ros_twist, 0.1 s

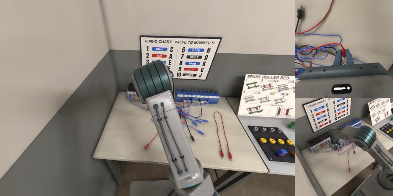R 585 114 94, 3 0 -100, -5 100 0, 12. Base. Camera 8 148 706, 75 -2 -66, -2 -100 0

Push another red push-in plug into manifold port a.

twist: {linear: {x: 0.020, y: -0.053, z: 0.031}, angular: {x: 0.00, y: -0.05, z: -1.52}}
gripper: {position: 0.000}
cmd_vel: {linear: {x: 0.000, y: 0.000}, angular: {z: 0.00}}
